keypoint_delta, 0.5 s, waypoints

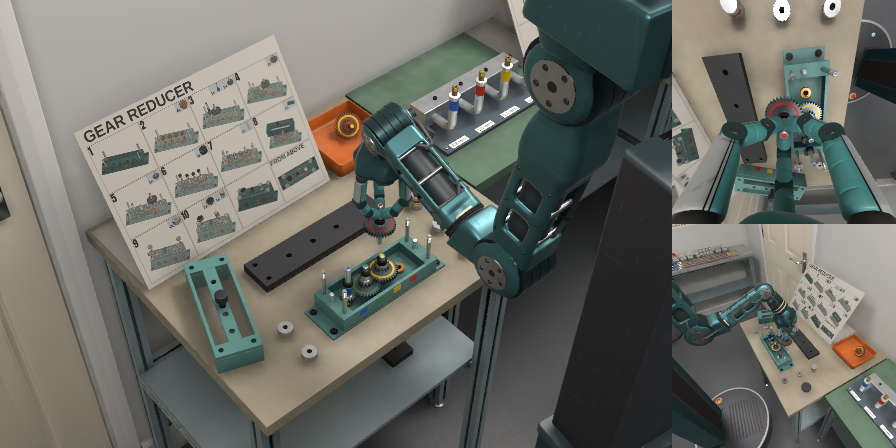R 62 1110 1147, 0 100 0, 7 0 -100, 4, tips 0 -10 151, 9 5 152, -9 5 152. Base. Camera 1243, -1 71 71, 100 1 0

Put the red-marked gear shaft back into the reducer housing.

R532520469501501495501501504t500513493i484490489m516490489 B500500500
